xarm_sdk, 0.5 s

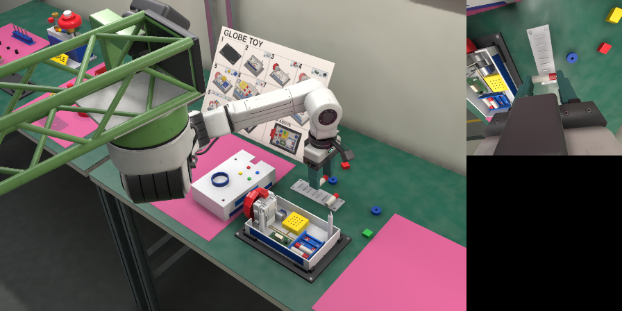R 814 70 73, 0 1 -100, 99 15 0, 49. Base. Camera 25 -686 1068, 43 64 -64, 78 -62 -8
arm.set_servo_cartesian([813.9, 69.6, 73.4, 179.9, -0.3, 98.7])
arm.set_gripper_position(446)
base.move(0.0, 0.0, 0.0)

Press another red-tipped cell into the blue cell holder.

arm.set_servo_cartesian([730.6, 72.7, 117.6, 180.2, -0.2, 66.7])
arm.set_gripper_position(402)
